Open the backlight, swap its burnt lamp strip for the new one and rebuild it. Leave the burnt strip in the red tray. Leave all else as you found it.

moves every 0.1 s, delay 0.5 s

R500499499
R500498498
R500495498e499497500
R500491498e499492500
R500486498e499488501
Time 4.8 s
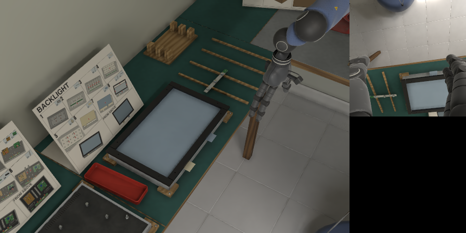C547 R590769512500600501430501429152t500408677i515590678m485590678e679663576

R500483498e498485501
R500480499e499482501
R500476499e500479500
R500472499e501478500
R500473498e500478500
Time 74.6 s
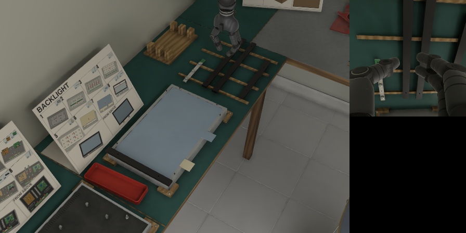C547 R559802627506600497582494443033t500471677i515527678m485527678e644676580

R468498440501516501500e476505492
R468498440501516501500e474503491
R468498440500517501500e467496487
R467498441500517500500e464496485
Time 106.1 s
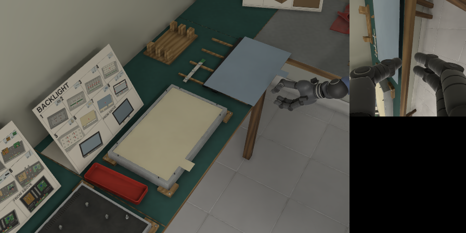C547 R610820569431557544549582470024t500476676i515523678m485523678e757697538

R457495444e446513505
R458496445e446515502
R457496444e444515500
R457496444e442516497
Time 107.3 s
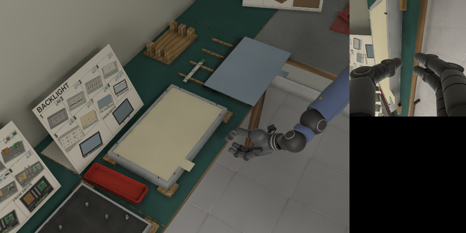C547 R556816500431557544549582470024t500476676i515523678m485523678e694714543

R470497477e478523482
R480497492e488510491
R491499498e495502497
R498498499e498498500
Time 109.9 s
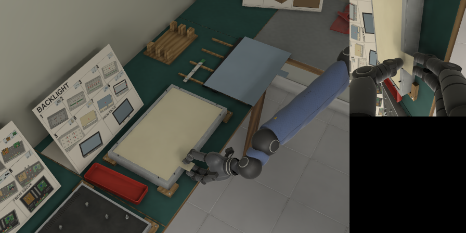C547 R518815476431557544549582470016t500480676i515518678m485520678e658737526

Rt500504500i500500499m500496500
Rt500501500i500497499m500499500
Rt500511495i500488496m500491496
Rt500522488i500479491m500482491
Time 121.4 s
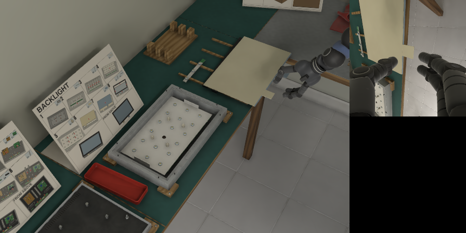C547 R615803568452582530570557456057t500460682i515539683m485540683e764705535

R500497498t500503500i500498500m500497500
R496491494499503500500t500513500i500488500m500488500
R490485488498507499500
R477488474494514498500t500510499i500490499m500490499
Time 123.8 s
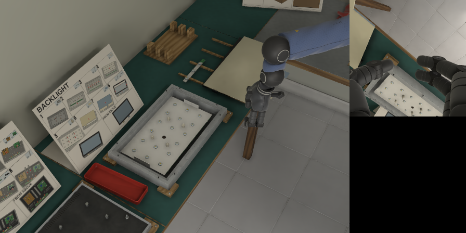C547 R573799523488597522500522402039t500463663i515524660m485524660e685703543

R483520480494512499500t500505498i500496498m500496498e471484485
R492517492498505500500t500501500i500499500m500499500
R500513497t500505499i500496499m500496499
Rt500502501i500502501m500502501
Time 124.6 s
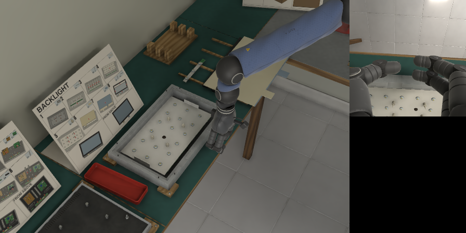C547 R547807495501600500446501416021t500476658i515520659m485520659e642682529

B503499500
B511498500
B519496499
B528494499
B534492500
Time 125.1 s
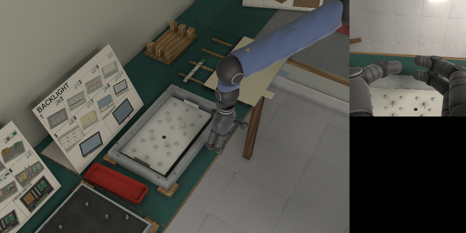C547 R547807495501600500447501415020t500478659i515521660m485521660e642683529

B540491500
B544490500
B546490500
B545490500
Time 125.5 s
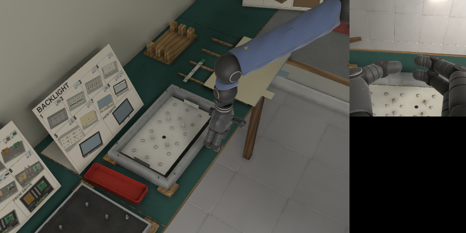C547 R544807498501600500447501415020t500478659i515521660m485521660e639683532

B544490499
B540491500
B535492500
B528494500
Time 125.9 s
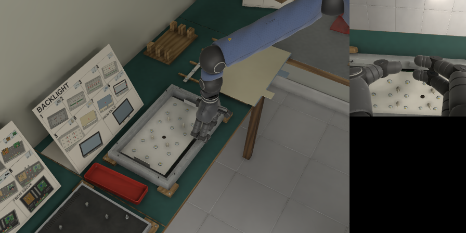C547 R532807510501600500446501416020t500478659i515521660m485521660e627683544

B520495500
B511497500
hold
hold
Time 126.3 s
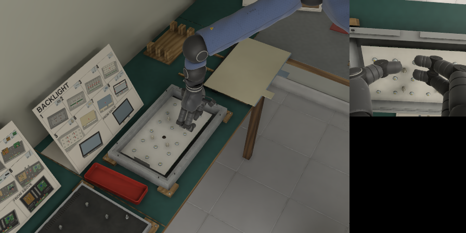C547 R520807524501600500446501416020t500478659i515521660m485521660e615682557

hold
hold
hold
R498508500
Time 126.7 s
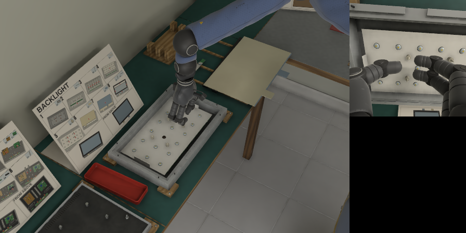C547 R513807530501600500446501416020t500478659i515521660m485521660e609682563

R497517500
R495526500
R494528501
R495524500
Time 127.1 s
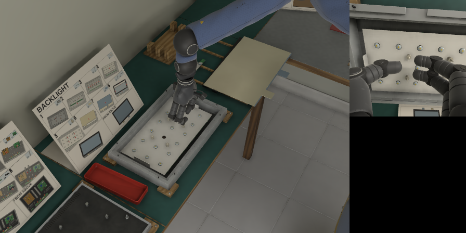C547 R514807530501600500446501416020t500478659i515521660m485521660e609683563

R498517500
R500508499
hold
hold
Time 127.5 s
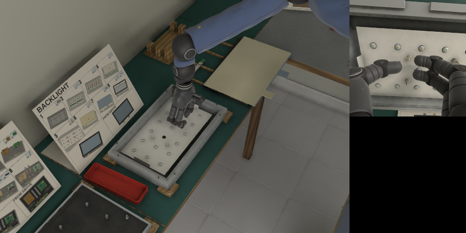C547 R512814530501600500446501416020t500478659i515521660m485521660e607687562

Rt500505500i500496500m500496500
Ri500495500m500495500
Rt500505500i500495500m500495500
Rt500503500i500495500m500495500
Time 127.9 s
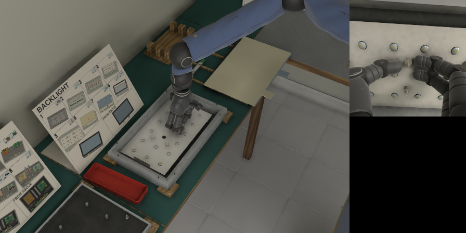C547 R511822531501600500446501416020t500478659i515521660m485521660e605692561

Rt500503500i500495500m500495500
Rt500503500i500495500m500495500
Rt500504500i500500499m500495500
Rt500499500i500501499m500495500
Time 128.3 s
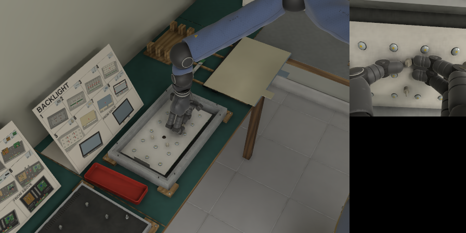C547 R511822531501600500446501416014t500481659i515518660m485518660e605692561

Rt500502498i500496498m500498499
Rt500507495i500490496m500495496
Rt500511493i500488495m500493495
Rm500494496
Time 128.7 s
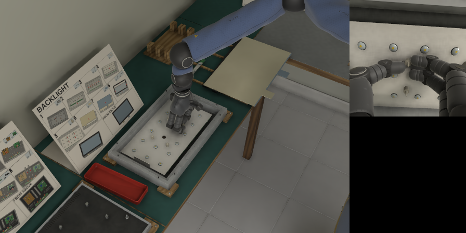C547 R511822531501600500446501416006t500485659i515514661m485512660e605692561

Rt500508496i500490496m500498500
Rt500506497i500490496m500501502
hold
R500498498t500506496m500501500
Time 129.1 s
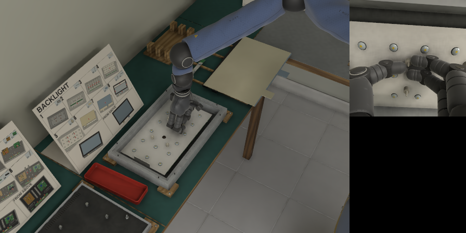C547 R511822531501600500446501416002t500486658i515514660m485508659e605692561

R500497499
hold
R500496499t500508496i500489495m500499500
R500494499t500509495i500488494m500498499
R500494499t500511494i500487493m500497499
Rt500510494
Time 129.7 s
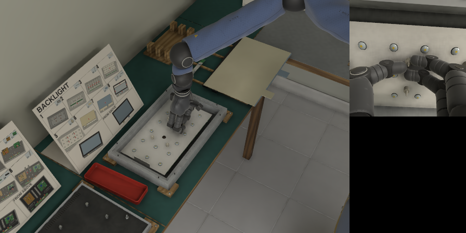C547 R511822531501600500446501416000t500487659i515514661m485504657e605692561

R500498498t500508495i500488494m500499500
Rt500507496i500489494m500501501
hold
Rt500506496
R501496498i500490495m500502501e498497499
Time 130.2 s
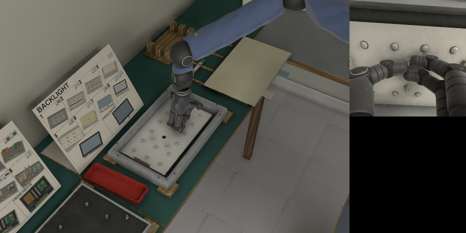C547 R511821531501600500446501416000t500487659i515514662m485502656e605691561

R501493499t500505497i500491495
R500486499t500504497m500502501
R502480500500499500500m500502501
R508474503500493500500i500492496
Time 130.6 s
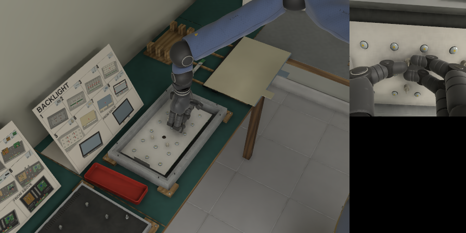C547 R511821531501600500446501416000t500487659i515514662m485503657e605691561

R516475508500486500500t500504498
R524483513500479500500t500503498
R530492516500475500500t500504498
R533499517500473499500t500505497i500491495e526490513
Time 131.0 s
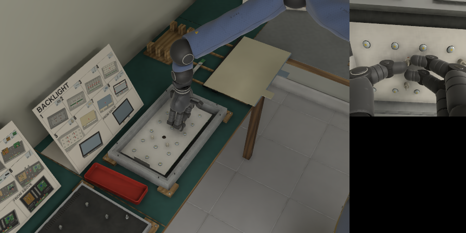C547 R511817531501600500447500415000t500487659i515514662m485505658e605689561

R532498518500472499500m500499499e526490512
R532499517500472499500t500506496i500490495e527490512
R532498517500472500500t500507496m500498499
R531498516500473500500i500489494
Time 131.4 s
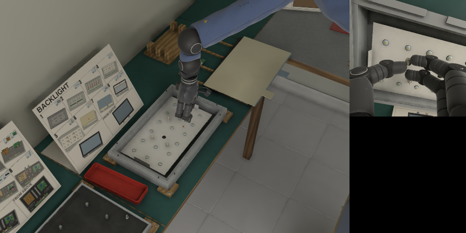C547 R518809535500600500467500406001t500487659i515514661m485506658e613682565

R533499517500473499500
R532498518500472499500
R532498518500472500500e531492509
R532499517500473500500e530494508
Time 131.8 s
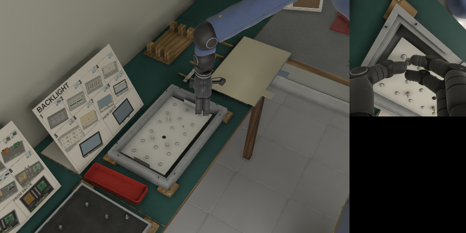C547 R532809543500600501507500400000t500487659i515514661m485505658e624678571

R532499517500473500500e530494507
R532502517500473499500e527497506
R530508516500474499500
R522521511500481500500e519520505
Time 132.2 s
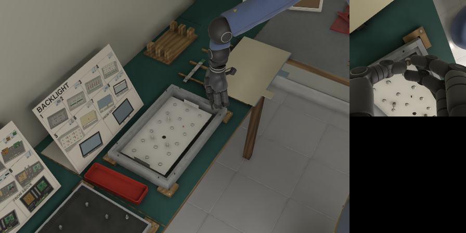C547 R545809550501600500545500411000t500487659i515514661m485504657e637674575

R513532506500489500500e510529504
R505530502e499527501
R501521500t500506496i500490494e497517500
R500514498t500505497i500490495m500501501e497509500
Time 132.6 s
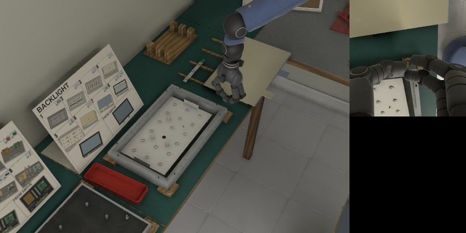C547 R558810558501600500576500435000t500487659i515514661m485504657e650671578

R501508498t500503498i500492495m500503501e498505500
Ri500492496e499503500
Rm500502501
Ri500493496
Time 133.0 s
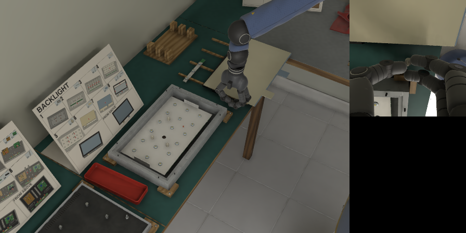C547 R563822561501600500585499447000t500487659i515514661m485504657e654679579

hold
hold
hold
hold
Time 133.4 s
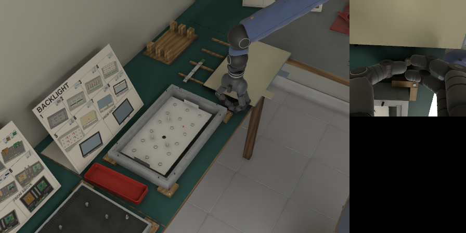C547 R563826561501600500584500446001t500486659i515513661m485506658e653682579

R499499499
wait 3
Rt500502499i500496498
Rt500499500i500499500
R501498499t500498500i500502500m500502500
Rt500497500i500503500m500503500
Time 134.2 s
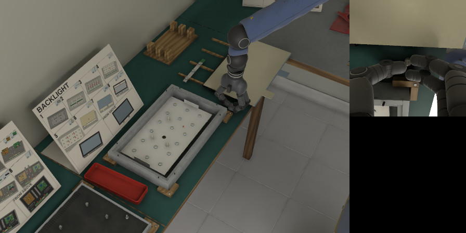C547 R563826561501600500584500446001t500486659i515513661m485507659e653682579

R500498499t500496500i500505500m500505500
Rt500493500i500507500m500511501
Ri500506499m500511501
Rt500496499i500503499
hold
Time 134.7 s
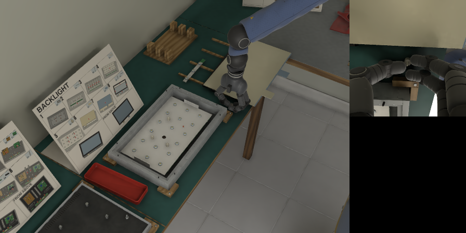C547 R563826561501600500584500446004t500485659i515514661m485507659e653682579

Rm500502500
hold
hold
hold
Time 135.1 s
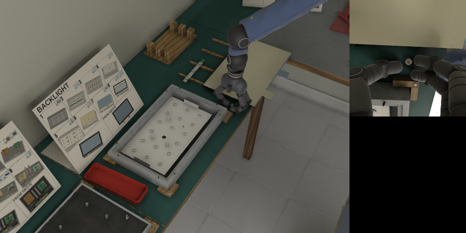C547 R563826561501600500584500446019t500478659i515521661m485518660e653682579

hold
R500492499
R500481498
R493470496500504500500
R483462493500512500500
R470465489500520500500
R459477486500527500500e465494492
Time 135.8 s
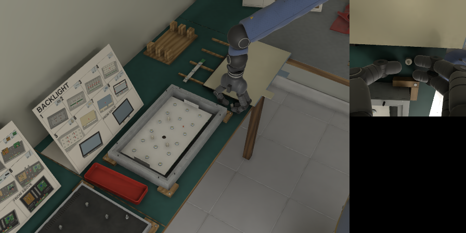C547 R563825561501600500584500446021t500477658i515521660m485521660e653682579

R455490484500530499500e457502490
R453496483500532499500e454508488
R454499484500532500500
R453498484501532501500
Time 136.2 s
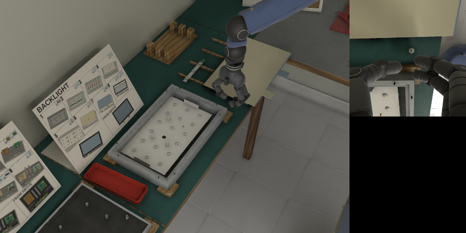C547 R558813559500600500578500437021t500477658i515521660m485521660e653678579

R455499483501531500500
R453498483501532500500
R453499483501532500500
R453498484501532501500e459511479
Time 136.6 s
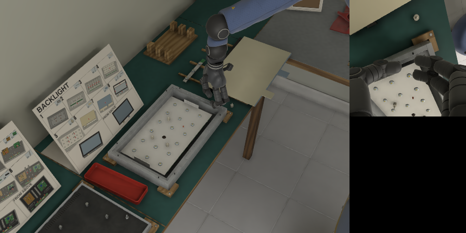C547 R539809553501600500544499410021t500477658i515521660m485521660e638677575

R456498484501530501500
R459498486501528501500e463509478
R467501488500523501500e468502480
R476505491500516501500e474499483
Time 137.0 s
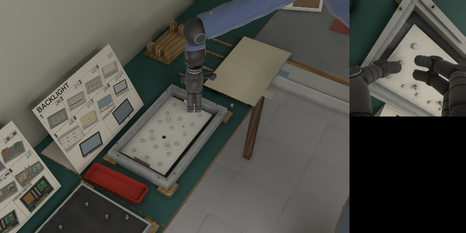C547 R520809547501600500499500400021t500477658i515521660m485521660e620682569

R486505495501510501500e483502489
R495503497e492506496
hold
hold
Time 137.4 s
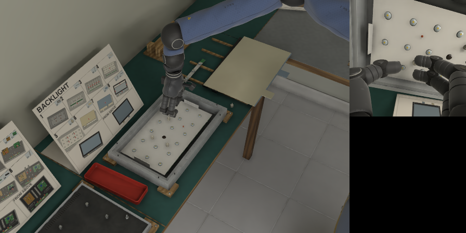C547 R501810541501600500457501410021t500477658i515521660m485521660e603686560

hold
R500504498
R500511499
R500517499
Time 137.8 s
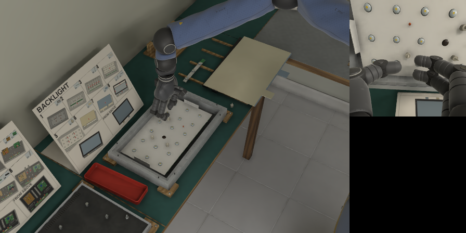C547 R496812540501600500446501416021t500477658i515521660m485521660e596686556

R500519499
R500516499500500500500
R500510499
hold
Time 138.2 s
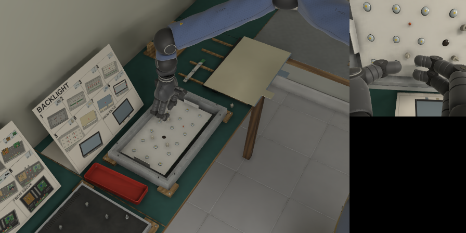C547 R496813540500600500447500415021t500477658i515521660m485521660e596686556

hold
hold
Rt500506500i500494499m500496500
hold
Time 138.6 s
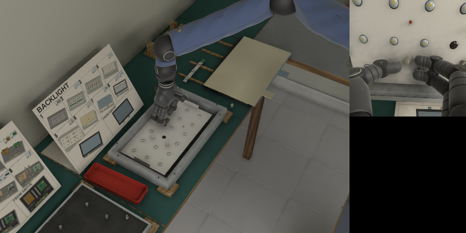C547 R496821540501600500447500415021t500477658i515521660m485521660e595691555

Rm500496500
Rt500503500i500495500m500495500
Rt500503500
Rt500503500i500496500m500496500
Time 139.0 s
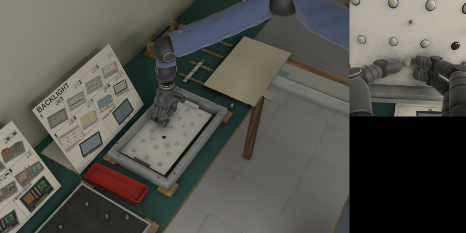C547 R496821540500600500447500415021t500477658i515521660m485521660e595692554

Rt500504500i500495500m500495500
Rt500504500i500501500
Rt500499500i500501500m500495501
Rt500502498i500497498m500499499
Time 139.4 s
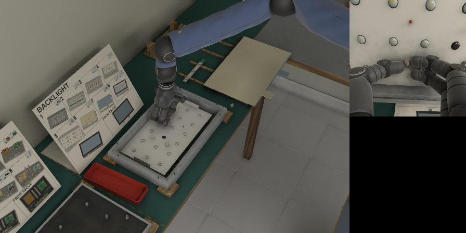C547 R496822540500600500447500415009t500483658i515514660m485515660e595692555

R500500498t500507495i500491496m500495497
Rt500508495
Rt500509495
Ri500490496m500497499
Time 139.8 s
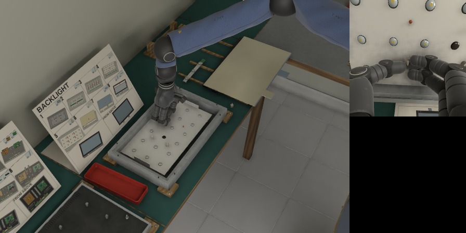C547 R496821540501600500447500415003t500486659i515514661m485510660e595692555

Rt500510495m500498499
Rt500510494i500489495m500498499
Rt500511494i500488495m500498499
R500498498
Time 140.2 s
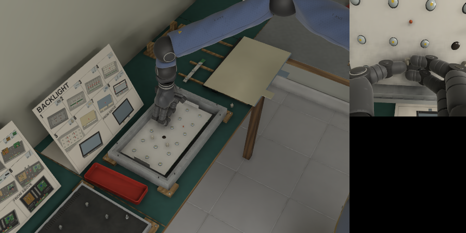C547 R496822540501600500447500415001t500486658i515513660m485506658e595692554

Rt500512493i500487494m500498499
R500497498t500513492i500486493m500497499
R500496498
R500495498t500514491i500484492m500497499
R500495498
R500495498t500515490i500483491m500496498
hold
Rt500516490i500481490
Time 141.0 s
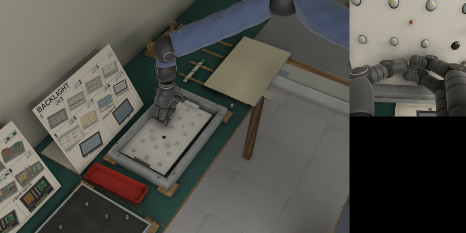C547 R496821540501600500447500415000t500487659i515514661m485501656e595692555

hold
R500497498t500515490i500482490
R500495498t500513491i500483490m500498498
R500490498t500512492i500484491m500499499
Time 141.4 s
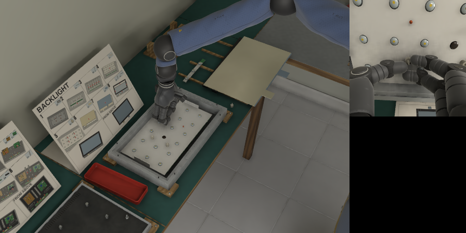C547 R496820540500600500447500415000t500488659i515514662m485501656e595691555

R500483498t500511493i500485492
R503477502500496500500t500510494
R509474508500489500500i500486492m500499500e507482507
R516479515500482500500t500509494m500500501e513480510
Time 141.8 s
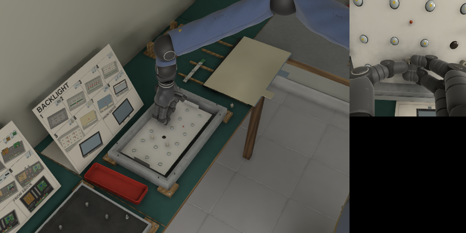C547 R496820540501600500447500415000t500488660i515514663m485501656e595691555

R521489520500477500500
R522496522500474499500
R523498524500473499500
R522498522500473500500t500508495
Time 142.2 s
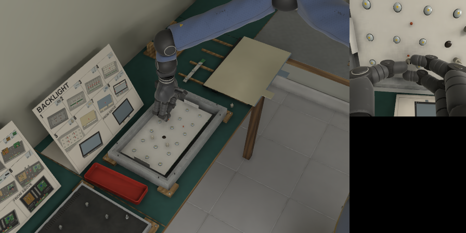C547 R497813541500600500450500413000t500488660i515514663m485501657e597688556

R524499523500473500500
R523498523500473500500
R523498523500472499500m500500499
R523498522500472500500e515490507
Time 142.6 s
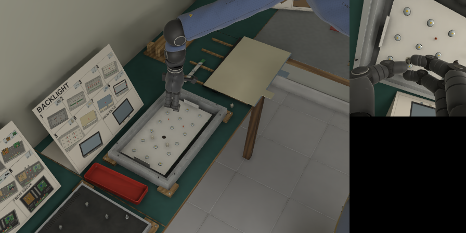C547 R505809549500600500482500402000t500488660i515514663m485502658e604681561

R523498523500473500500e516489507
R524498524500473500500e517489507
R523499523500473500500e516496507
R523500523501472500500e519507509
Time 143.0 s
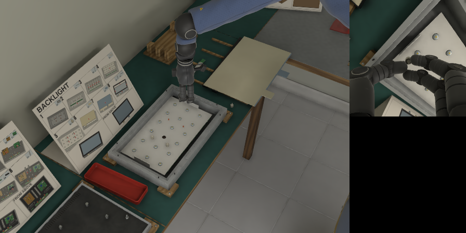C547 R515809559500600500522500402000t500488660i515514663m485502658e613677565

R523505522501473500500e519510509
R519515518500477500500
R512527512500485500500
R506532505501493500500
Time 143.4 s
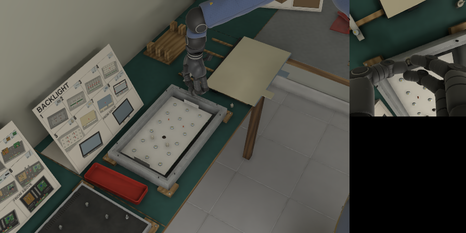C547 R524809569500600500558500418000t500488660i515514663m485502657e620671568

R502526501501498500500
R501516498
R501510498
R501505499e499512500
